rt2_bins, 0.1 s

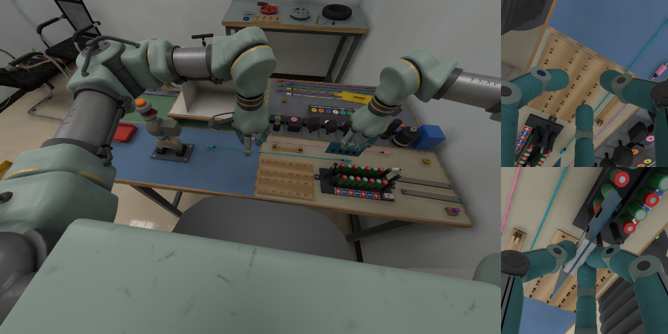R 488 -268 173, 0 0 -100, -100 0 0, 7, tips 0 -16 147, 6 6 145, -7 6 144. L 404 55 221, 0 0 -100, 50 87 0, 33, tips 0 24 146, 21 -12 146, -22 -13 147. Base. Camera 94 9 615, 51 8 -86, 14 -99 0

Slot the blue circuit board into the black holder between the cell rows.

0 119 111 127 128 128 128 255 128 128 128 128 128 128 128 128 128 128 128 128 128 128 128 195 128 128 128 128 128 128 128 128 128 128 128 128
